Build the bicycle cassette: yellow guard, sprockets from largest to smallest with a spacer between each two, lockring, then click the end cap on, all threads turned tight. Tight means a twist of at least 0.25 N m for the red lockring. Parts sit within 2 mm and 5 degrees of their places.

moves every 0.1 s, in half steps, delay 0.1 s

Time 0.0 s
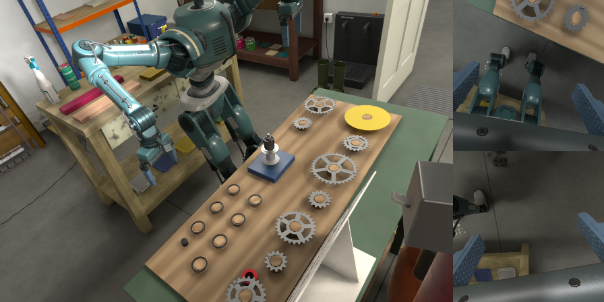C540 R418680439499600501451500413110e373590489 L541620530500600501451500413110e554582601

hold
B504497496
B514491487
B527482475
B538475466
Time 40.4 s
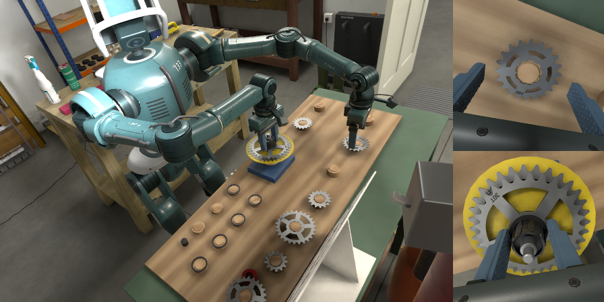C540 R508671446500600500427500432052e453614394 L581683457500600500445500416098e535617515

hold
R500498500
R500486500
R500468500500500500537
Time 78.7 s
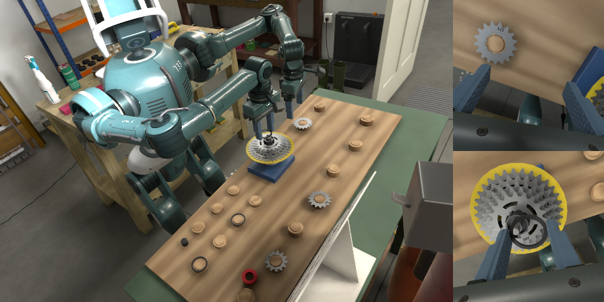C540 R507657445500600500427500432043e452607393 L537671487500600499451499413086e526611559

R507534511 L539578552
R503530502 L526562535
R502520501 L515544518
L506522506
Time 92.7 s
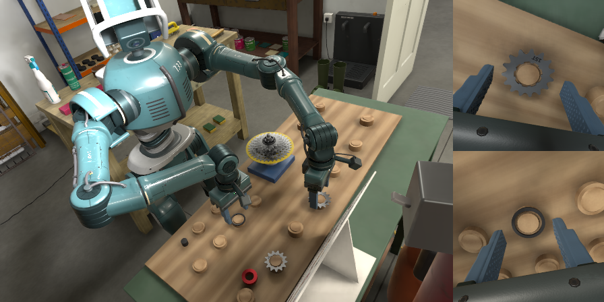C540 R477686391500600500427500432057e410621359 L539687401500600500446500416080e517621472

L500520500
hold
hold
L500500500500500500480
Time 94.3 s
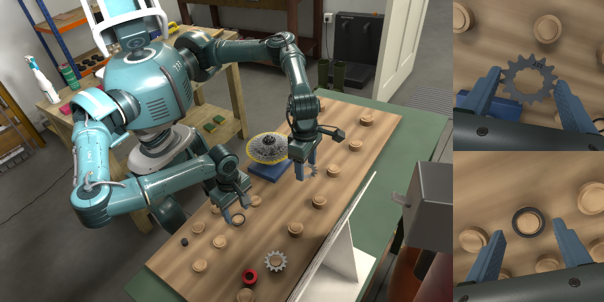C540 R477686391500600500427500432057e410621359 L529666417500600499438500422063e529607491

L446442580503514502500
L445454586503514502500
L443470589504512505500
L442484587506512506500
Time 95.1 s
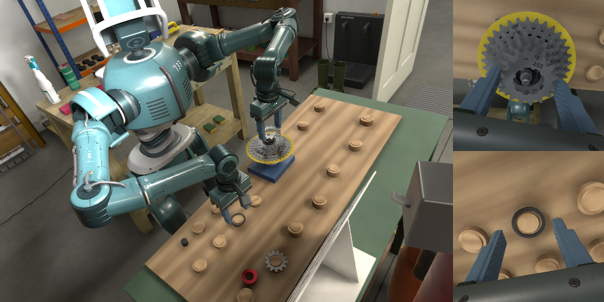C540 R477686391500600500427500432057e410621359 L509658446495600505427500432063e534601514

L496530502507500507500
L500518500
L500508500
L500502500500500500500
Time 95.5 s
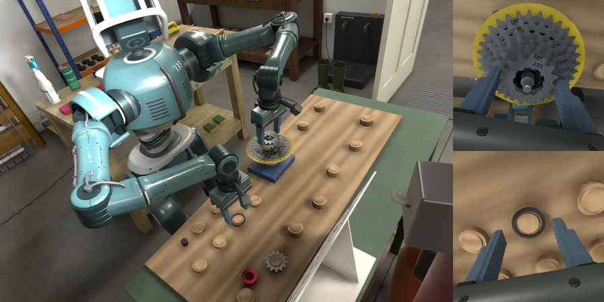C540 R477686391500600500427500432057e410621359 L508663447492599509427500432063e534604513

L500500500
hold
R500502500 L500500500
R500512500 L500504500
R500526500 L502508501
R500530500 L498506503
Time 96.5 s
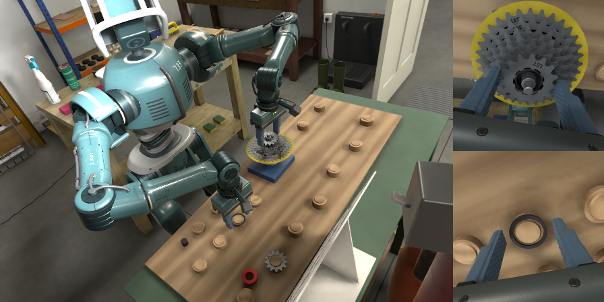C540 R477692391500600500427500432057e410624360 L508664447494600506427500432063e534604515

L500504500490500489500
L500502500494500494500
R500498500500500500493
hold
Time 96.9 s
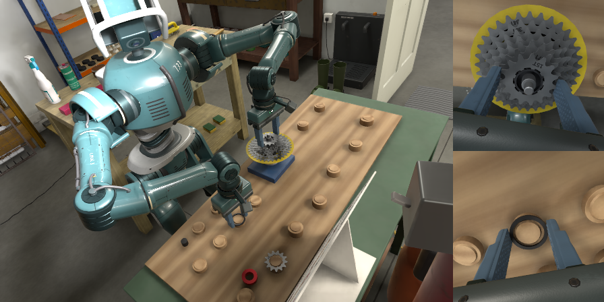C540 R477692391500600500426500432043e410624360 L508665447500600500427500432063e534604516

R500500500
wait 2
L500502500
L500506500500500500510
L501504498498500499508
hold
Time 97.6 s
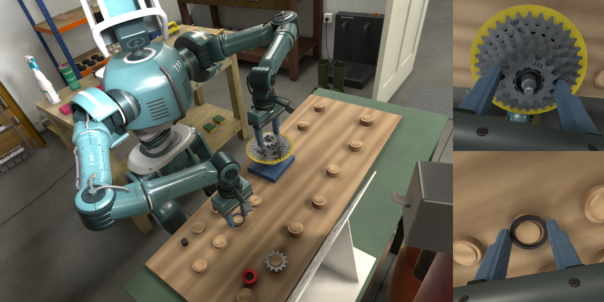C540 R477692391500600500426500432043e410624360 L508666447500600500427500432070e534604516

L500500500
hold
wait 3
R502498501 L500498500
R502486504 L500486500
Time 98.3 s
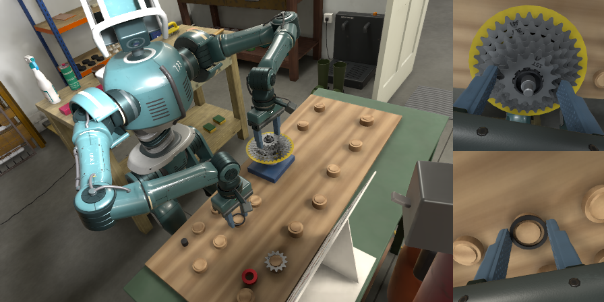C540 R477692391500600500426500432043e410624360 L508666447500600500427500432071e534604516

R505470510 L502470501
R516452531 L504456505
R529440553 L507452511
R540438572500498500500e563466524 L523468528
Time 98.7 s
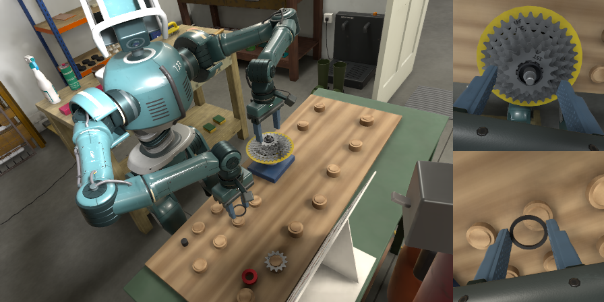C540 R481683398500600500426500432043e416620361 L509657448501600500427500432071e534601518

R545442579 L540488546
R547444585 L556500565e498506581
R547442585 L567506578502500501500
R547442585 L570510585
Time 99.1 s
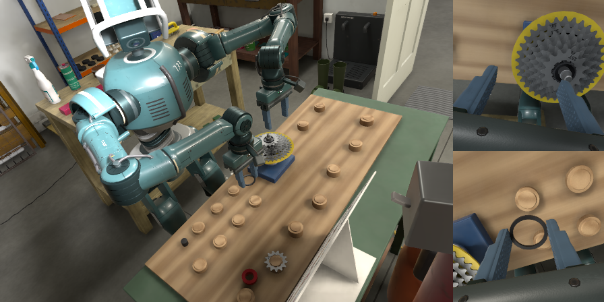C540 R491670416500600500427499432043e431613370 L520656461500600500427500432071e533603535

R548444583 L572516586
R548450586 L570524585
R548456586 L570530585
R545468579 L569534582
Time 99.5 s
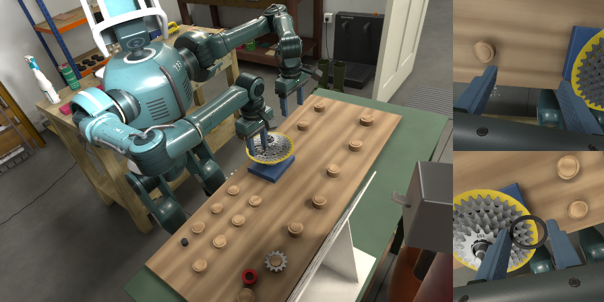C540 R501659434500600499427499432043e445608384 L535661480499600500427499432071e528609554

R540482569 L565536577
R527506547 L555530564501500498500
R517524527 L541522548
R505534510 L524512526
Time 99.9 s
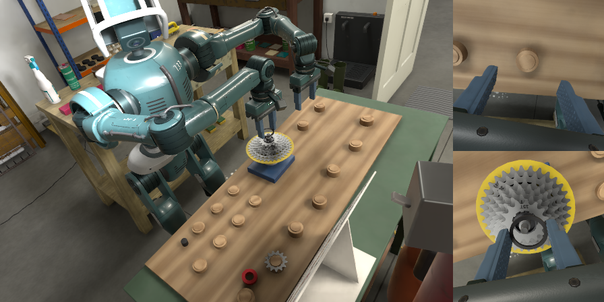C540 R508659445500600499427499432043e452607395 L546667494499600500427499432071e523614565

R501532503 L510506511
R500518500
R501506498
R500502500502500501500
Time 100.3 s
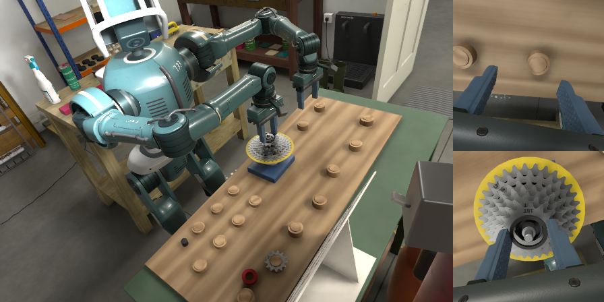C540 R508663446500600499427500432043e453610395 L548668496500600500427500432071e522614566

hold
hold
R500506500
R500512500 L500500500
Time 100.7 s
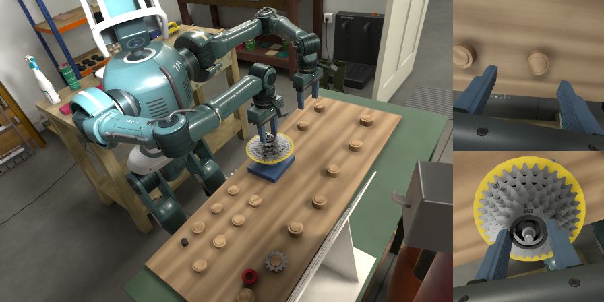C540 R508664446500600500427500432043e453610394 L547668496500600500427500432071e522614566

R500510500
R500504500500500500510
R500502500500500500508
hold
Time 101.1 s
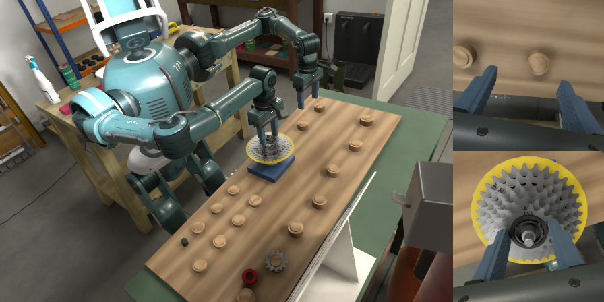C540 R508665446500600500427500432051e453611394 L547668495500600500427500432071e522614566

hold
R500498500
R500486500
R500470500500500500520
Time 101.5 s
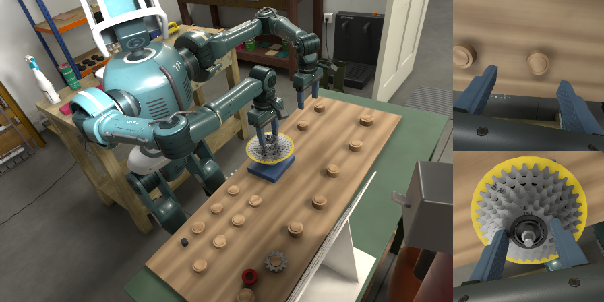C540 R508664446500600500427500432051e453610394 L548668495500600500427500432071e522614566

R499460494
R498460485
R496474460
R495496436
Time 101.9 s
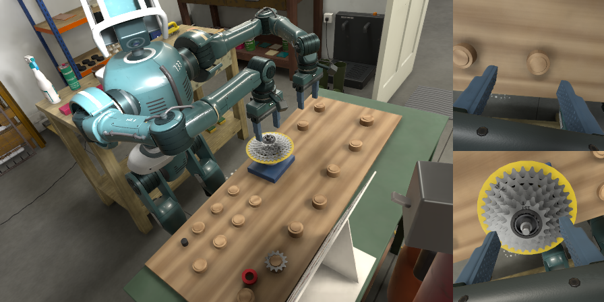C540 R508657442500600500427500432071e451607392 L548668496500600500427500432071e522614566

R493514411
R493522397500498500500
R490528393
R492530394
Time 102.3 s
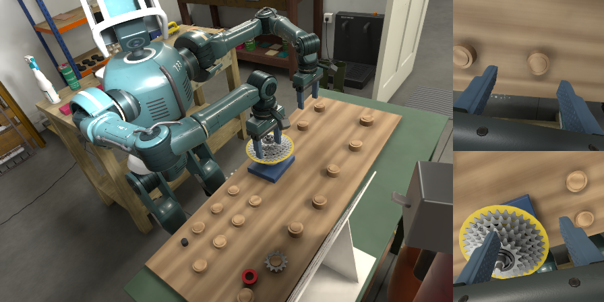C540 R506661421500600501427500431071e442610380 L548668495500600500427500432071e522614566

R492532394498500499500
R493532393
R491532392500498500500
R492534394500498500500
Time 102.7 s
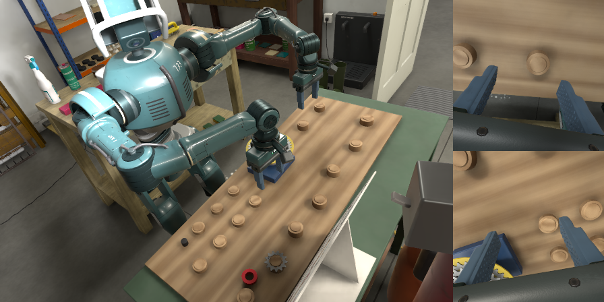C540 R504668397500600501428500431071e433614372 L547668496500600500427500432071e522614566

R492532394
R492532394
R490532393498498499500
R491534396
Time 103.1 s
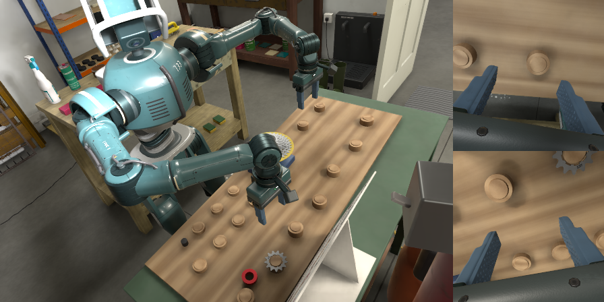C540 R502675374500600500429500430071e427618367 L548668496500600500427500432071e522614566

R492534401
R494534414
R496530441
R499524471
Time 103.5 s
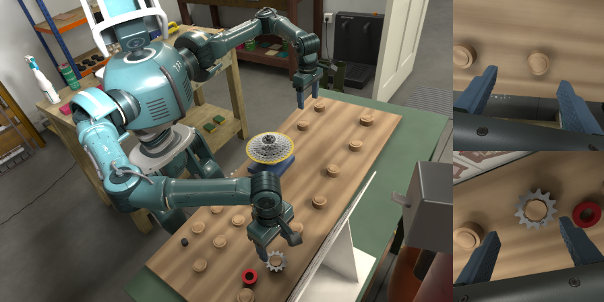C540 R501683355500600500429500430071e427621367 L548668495500600500427500432071e522614566

R499514490
hold
R500500500
hold
hold
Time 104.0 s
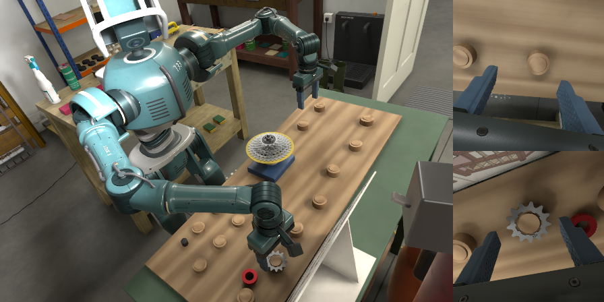C540 R501684355500600500429500430071e427622367 L548668496500600500427500432071e522614566

hold
R500512500
R501526498
R501530498
R501524498
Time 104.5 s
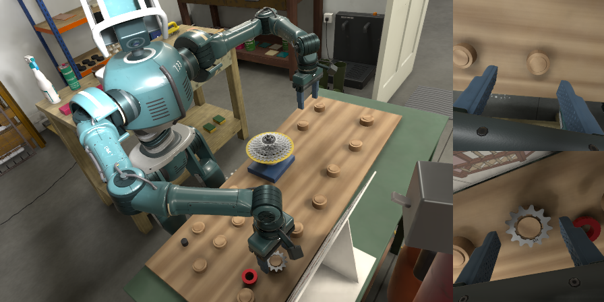C540 R501688355500600500429500430071e427624368 L548668495500600500427500432071e522614566

R500514500
hold
hold
R500500500500500500481
hold
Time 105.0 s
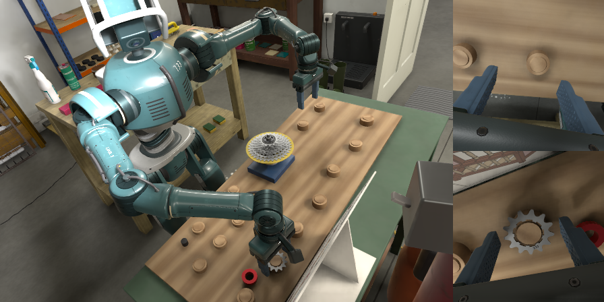C540 R501690355500600500429500430071e427625368 L548668495500600500427500432071e522614566

hold
hold
hold
hold
R501494503500500500493
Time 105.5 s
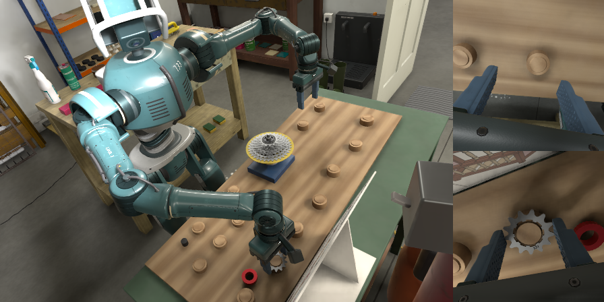C540 R501690355500600500429500430056e427625368 L548668495500600500427500432071e522614566

R500480507500500500504
R503464525
R504456554
R507454580
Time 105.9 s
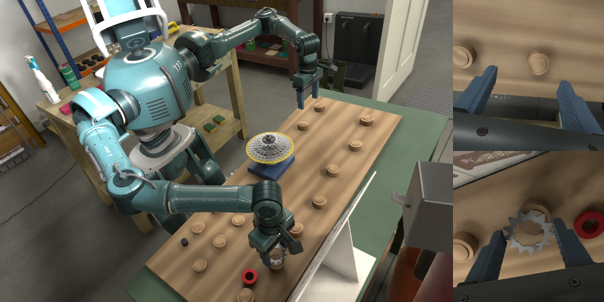C540 R502683361501600500429500430056e427622367 L547668495500600500427500432071e522614566

R509456597501502503500
R509460604e515474509
R508464606502502501500e516474512
R508464606 Le499496502
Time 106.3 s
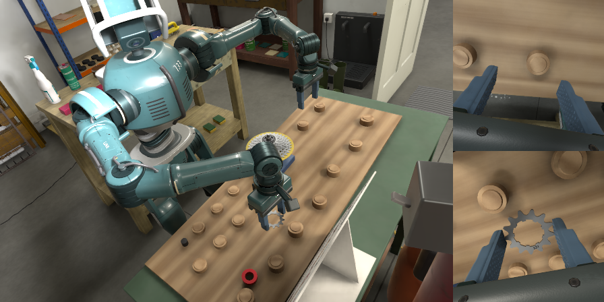C540 R503675383500600500428500431056e429617369 L548668496500600500427500432071e522614566

R509464604500502500500
R511462605500502500500
R510464607502502501500
R511462605
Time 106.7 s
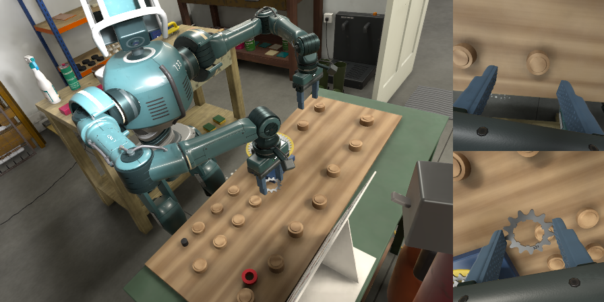C540 R505666405500600500427499432056e437612375 L548668495500600500427500432071e522613566

R509464604500502500500
R508464606500502500500
R509466608502502501500
R507474603503502502500
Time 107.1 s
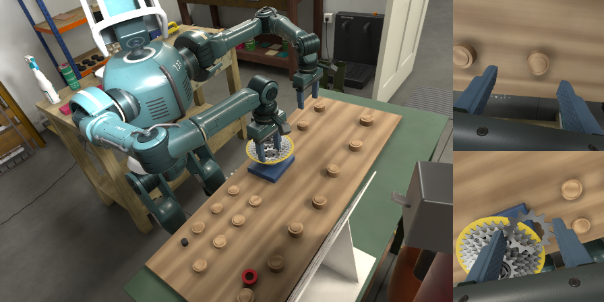C540 R507659428499600500426499433056e446608385 L547668495500600500427500432071e522613566

R506482593505502503500
R505496571507500504500
R504516547507500504500
R501530524507500504500
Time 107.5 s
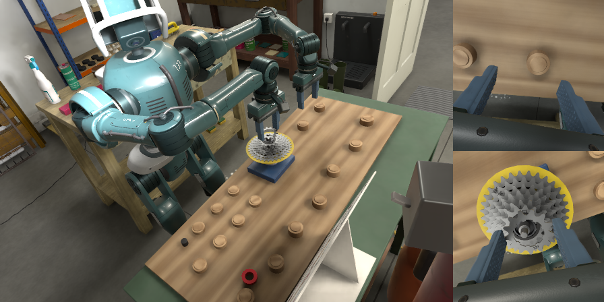C540 R508659445496600504425500434056e452608394 L548668496500600500427500432071e522613566

R500536507507500504500
R499528502
R500514500502500501500
R500502500
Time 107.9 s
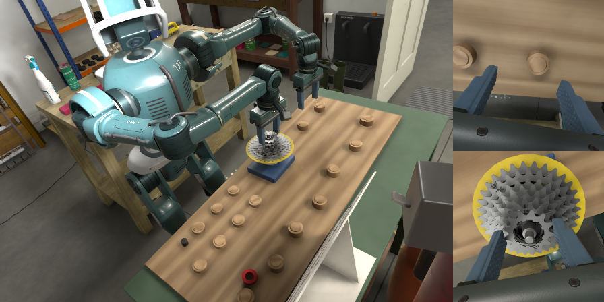C540 R508664446494600507425500434056e453611394 L548668495500600500427500432071e522613566

hold
hold
R500504500
R500506500
R497506501
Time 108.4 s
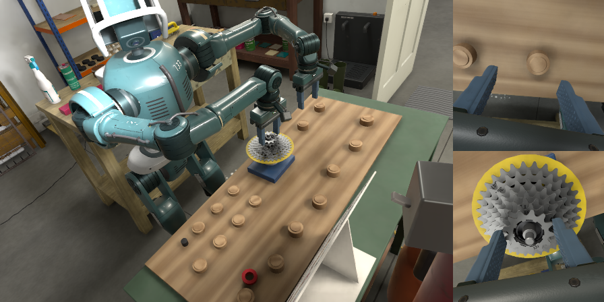C540 R508664446494600507425500434056e453612394 L547668496500600500427500432071e522614566

R496502502
R496502502495502497500
R498502503491502495500
R499502502493500493500
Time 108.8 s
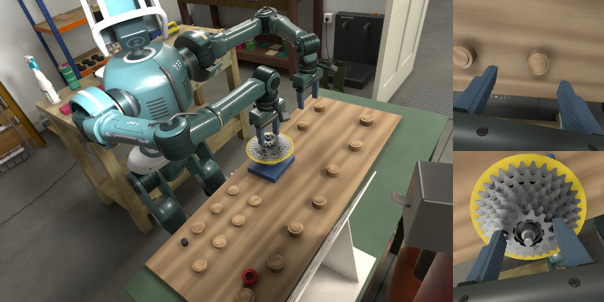C540 R508665446497600503425500434056e453611394 L548668495500600500427500432071e522614566

R499502502494498494500
R499502502496500495500
R499500502498500499500
hold
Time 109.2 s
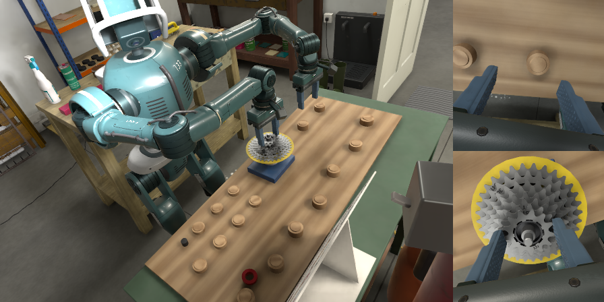C540 R508665446500600500425500434056e453610394 L548668495500600500427500432071e522614566

hold
hold
R500500500500500500510
R500500500500500500508
hold
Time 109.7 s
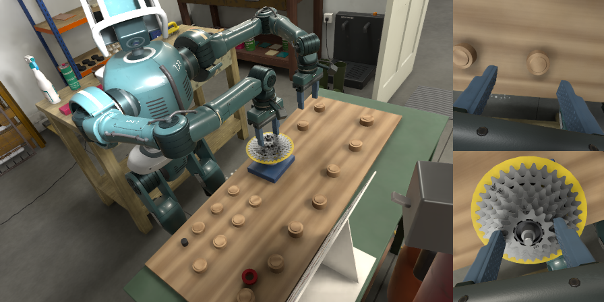C540 R508665446500600500425500434064e453610394 L547668496500600500427500432071e522613566

hold
R501498498
R500484500
R500470500
R499460494
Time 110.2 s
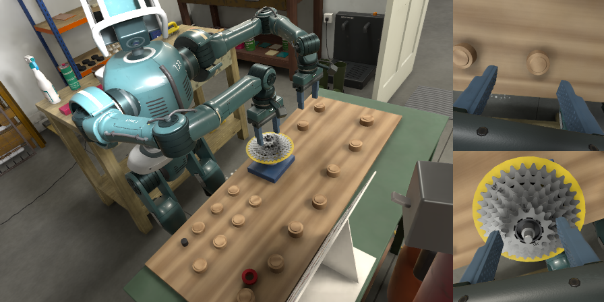C540 R508662446500600500425500434064e453609394 L548668495500600500427500432071e522613566

R496460483
R490474459
R483494436
R478508414
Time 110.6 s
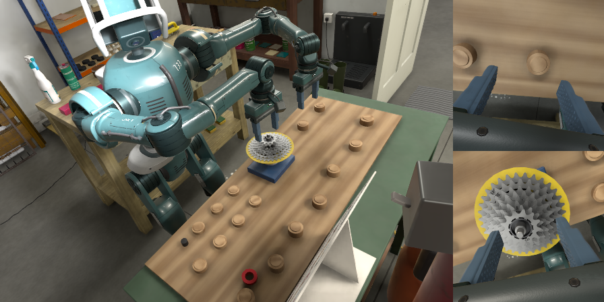C540 R506656437500600500425500434064e448606389 L548668496500600500427500432071e522614566

R475516400500500500489
R473524394
R473528394
R475530395
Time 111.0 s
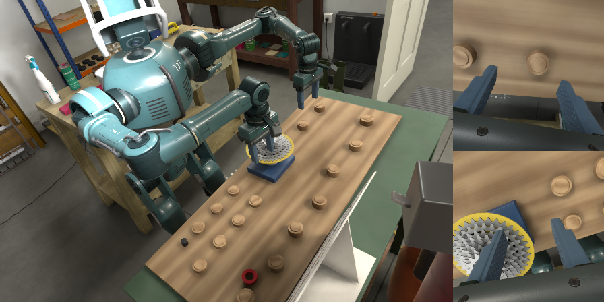C540 R500661415500600500425500434053e436610375 L547668495500600500427500432071e522614566

R474534397
R474534397
R474534397
R477534397
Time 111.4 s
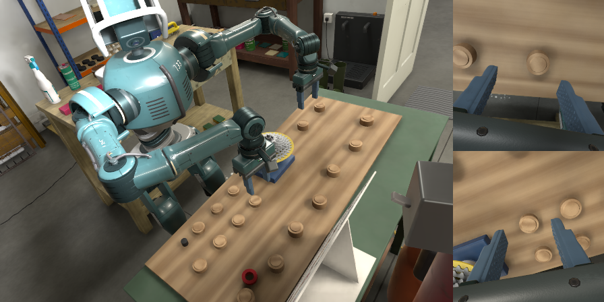C540 R494668393500600501425500434053e424614366 L547668495500600500427500432071e522614566

R477534397
R474534397
R474534397
R474536397
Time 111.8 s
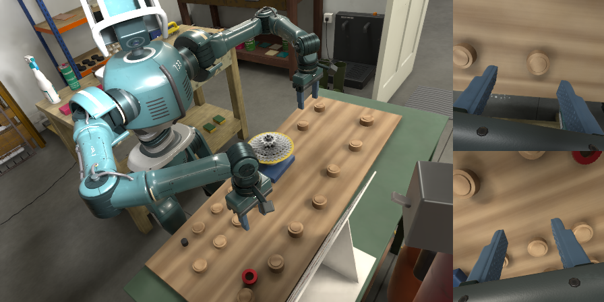C540 R489676370500600501425500434053e414618361 L547668496500600500427500432071e522614566

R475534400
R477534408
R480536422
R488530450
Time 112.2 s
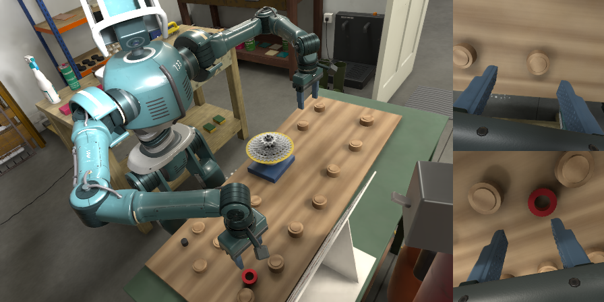C540 R484684350500600501425500434053e410622359 L547668495500600500427500432071e522614566

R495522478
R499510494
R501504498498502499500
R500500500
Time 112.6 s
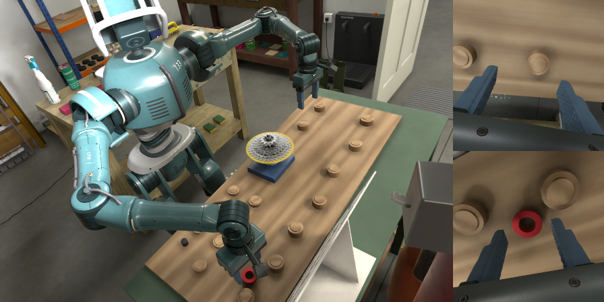C540 R483687347500600500425500434053e410623359 L547668496500600500427500432071e522614566

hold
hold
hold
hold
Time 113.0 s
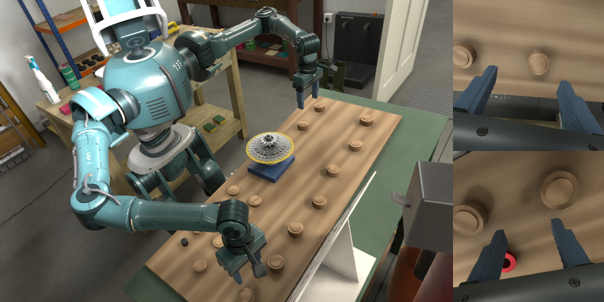C540 R483687348500600500425500434053e409623359 L548668495500600500427500432071e522614566

hold
hold
R501498514
R503494533
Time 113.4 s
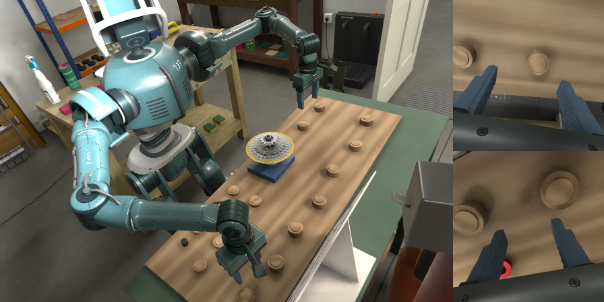C540 R483686349500600500425500434053e409623359 L548668495500600500427500432071e522614566

R503490560
R504488582
R504492585e504488500
R504500573e512492503 Le499500502
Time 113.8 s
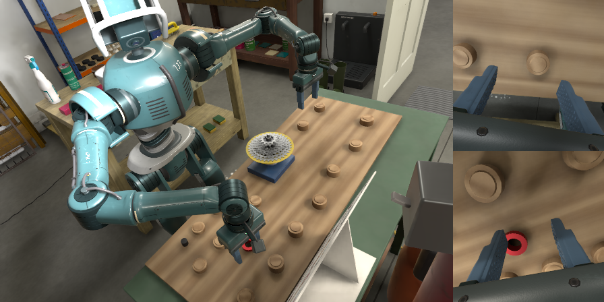C540 R484684364500600500425500434053e409621359 L547668496500600500427500432071e522614566

R502510546
R502514520
hold
hold
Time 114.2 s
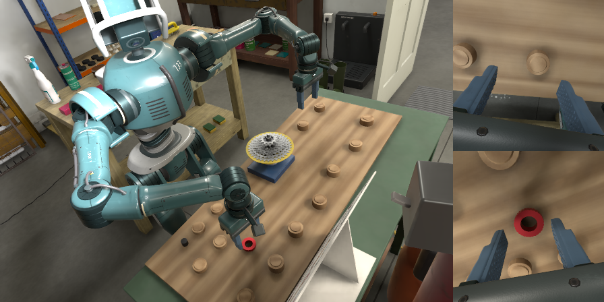C540 R484686370500600500425500434053e410622360 L547668495500600500427500432071e522613566

R500500500
hold
R500504500
R498514499
R497524501
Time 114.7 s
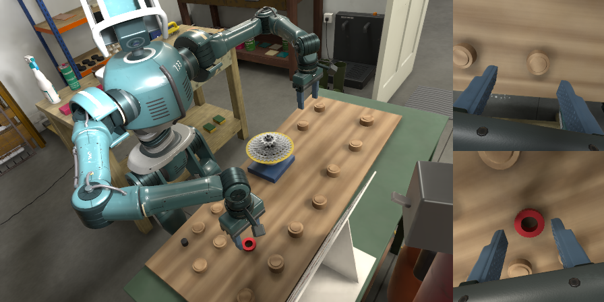C540 R484688370500600500425500434053e410622360 L547668495500600500427500432071e522613566

R497530501
R500528500
R502518501
R500508500
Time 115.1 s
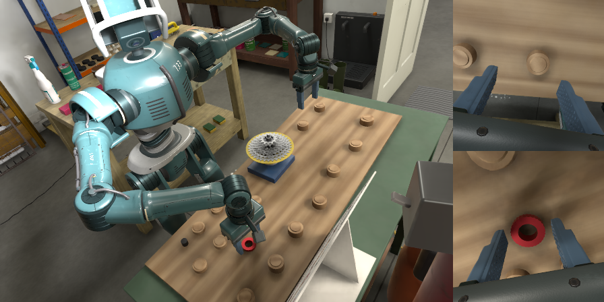C540 R484693371500600500425500434053e411625360 L547668495500600500427500432071e522613566

hold
hold
R500500500500500500477
hold
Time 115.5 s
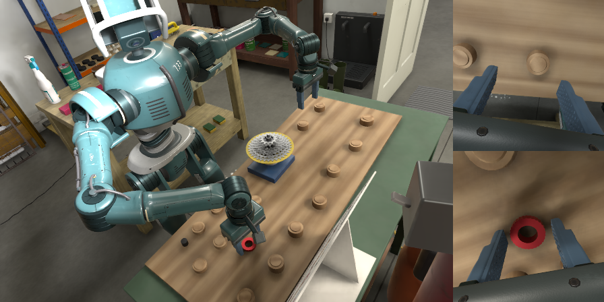C540 R484694371500600500425500434047e410625360 L547668495500600500427500432071e522613566

hold
hold
R502498501
R502486504500498500500
R504472509500494500500
